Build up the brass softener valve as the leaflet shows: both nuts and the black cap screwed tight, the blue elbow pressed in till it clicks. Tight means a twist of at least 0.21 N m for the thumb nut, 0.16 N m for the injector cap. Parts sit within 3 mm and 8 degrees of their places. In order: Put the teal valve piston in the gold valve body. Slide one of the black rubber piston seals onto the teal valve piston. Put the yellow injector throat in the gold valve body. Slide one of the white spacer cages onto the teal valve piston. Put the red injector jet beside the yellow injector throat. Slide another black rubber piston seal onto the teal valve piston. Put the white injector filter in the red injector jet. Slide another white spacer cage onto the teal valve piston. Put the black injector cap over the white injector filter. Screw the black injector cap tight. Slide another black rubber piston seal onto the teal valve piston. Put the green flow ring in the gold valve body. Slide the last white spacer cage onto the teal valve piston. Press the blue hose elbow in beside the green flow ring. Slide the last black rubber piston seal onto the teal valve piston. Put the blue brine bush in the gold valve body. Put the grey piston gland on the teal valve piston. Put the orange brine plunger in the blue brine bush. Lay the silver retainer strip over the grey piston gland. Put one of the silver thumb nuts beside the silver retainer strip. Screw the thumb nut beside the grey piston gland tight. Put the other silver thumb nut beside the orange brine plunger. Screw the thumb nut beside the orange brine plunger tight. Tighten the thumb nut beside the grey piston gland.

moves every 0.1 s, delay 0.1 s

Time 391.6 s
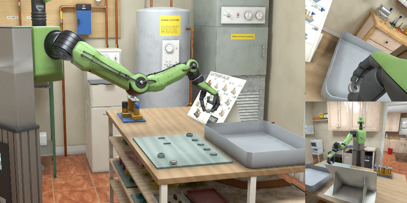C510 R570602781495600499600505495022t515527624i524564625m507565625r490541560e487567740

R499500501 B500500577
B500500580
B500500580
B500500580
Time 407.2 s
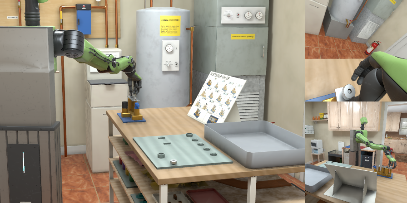C510 R475606921498600500549501587036t508518624i524569625m506569625r490540566e444552830

R480499510t510508500
R485500499t509513499
R489502487499501499500t502504500
R491500483t499500500
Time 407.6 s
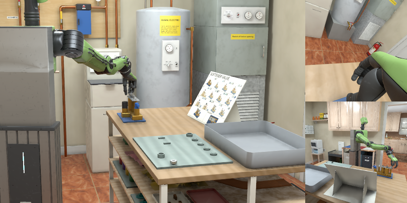C510 R467606922497600501549500587027t518527624i524569625m506569625r490540566e441560828

R496499485499500499500t497498500
R509500489498500497500t498498500
R519501492497500496500
R522501494m499493498
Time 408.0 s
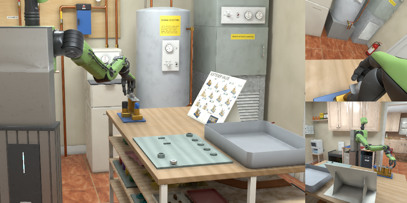C510 R468606918500600500548500587032t515525624i524569625m507576627r490540566e441565824

R520501499m499491498
R520500507m499493498
R515499512500500501500m500499500
R500499511501500502500m500502500
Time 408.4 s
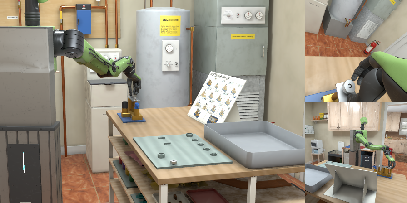C510 R477606919501600498549501587030t515523625i524569625m506567625r490540566e445554828

R486500509502500502500
R480500512503500503500t503505499
R480500513503500504500t507507500
R483499506t509511499
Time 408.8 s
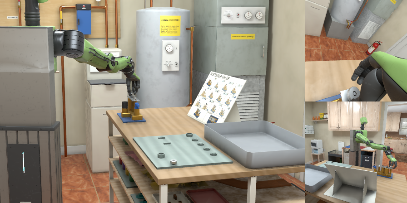C510 R471606923496600501549501587036t513518625i524569625m506569625r490540566e442550831

R488501494500500499500t506510499
R490502485499500499500t501502500
R491499483499500499500t498498500
R500499486499500498500
